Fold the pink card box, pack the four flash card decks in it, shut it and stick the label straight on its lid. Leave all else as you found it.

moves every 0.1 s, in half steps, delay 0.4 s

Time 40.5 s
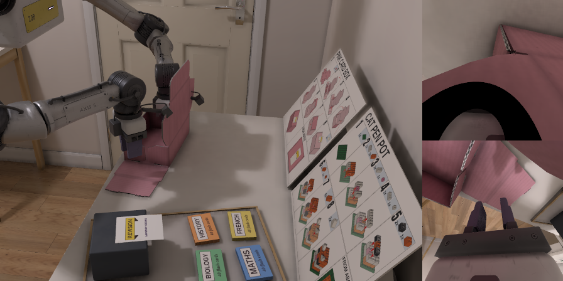C529 R456645485500600500549500413027e392599435 L474663553500600500478500402009e451606632

R500538430500560500493
R498524458500536500495
R499508486500512500497
R500500500500502500497
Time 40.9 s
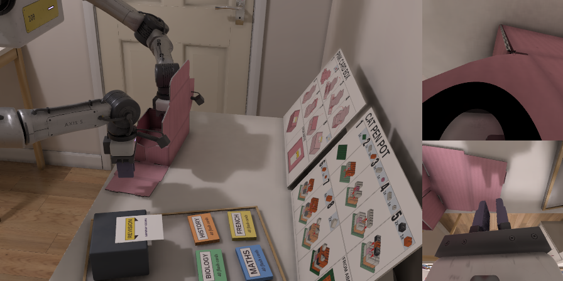C529 R455653470500600500501500400013e384597431 L474663553500600500478500402009e451605632

hold
R497506503
R495524503
R492540507
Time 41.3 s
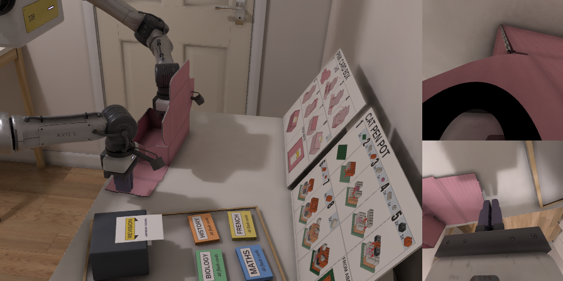C529 R455657462500600500478500402000e381597430 L474663553500600500478500402009e451605632

R493540505
R496528505
R499514507
R501504514
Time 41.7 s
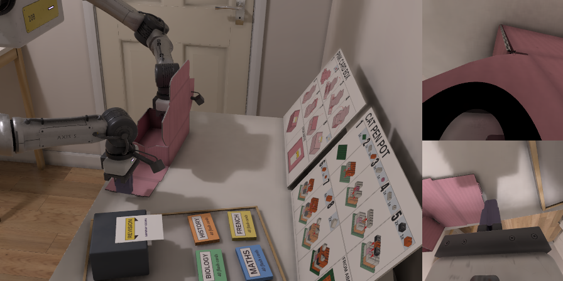C529 R454661463500600500478500402000e381599431 L474663553500600500478500402009e451605632

R503494515500500500500
R501482511
R501466508504500498500
R501458514508500499500
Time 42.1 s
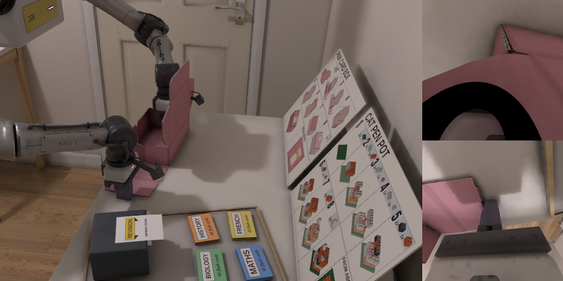C529 R454664464500600500478500402000e381600432 L474663553500600500478500402009e451605632

R502458523511500499500
R505462529514500496500
R507468536517500495500
R507474536515500497500
